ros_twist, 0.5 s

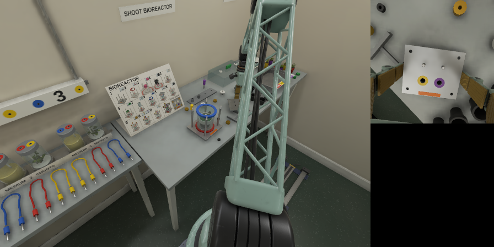R 494 -748 22, -10 3 -99, 68 -73 -10, 149. Base. Camera 41 155 738, 54 -48 -69, -67 -74 0

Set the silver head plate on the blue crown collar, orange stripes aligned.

twist: {linear: {x: -0.002, y: 0.052, z: 0.163}, angular: {x: 0.00, y: -0.02, z: -0.11}}
gripper: {position: 0.142}
cmd_vel: {linear: {x: 0.000, y: 0.000}, angular: {z: 0.000}}
